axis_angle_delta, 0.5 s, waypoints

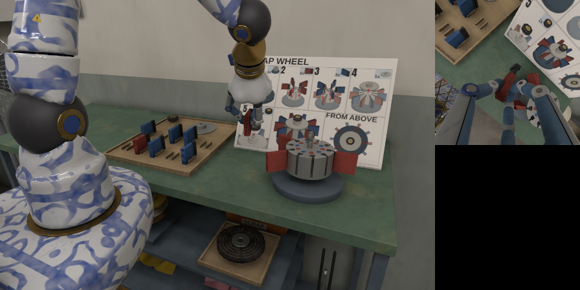R 409 -208 166, 45 16 -88, 27 -96 -4, 6, tips 0 -16 147, 7 6 144, -5 6 145. Base. Camera -208 -443 411, 80 42 -43, 45 -89 -5

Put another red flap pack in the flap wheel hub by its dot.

position: -4.9 -17.0 -1.2; rotation: 0.11 -0.08 0.99 6.4; gripper: 0.0; thumb: 0.0 1.4 -0.7; index: -1.0 -0.7 -0.6; middle: 1.1 -1.1 -0.8
base: 0.0 0.0 0.0
